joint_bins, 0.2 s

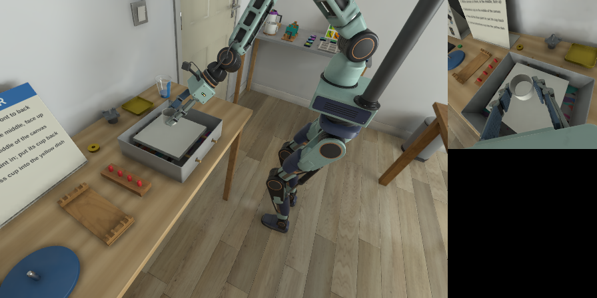R joints -26 47 23 103 -138 19 -52, 534 475 142, 53 47 -70, 66 -75 1, 53. Torso joints 408. Base. Camera 107 1002 641, 26 -66 -70, -89 -44 9

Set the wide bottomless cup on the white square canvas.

129 131 129 127 125 130 129 94 128 128 128 128
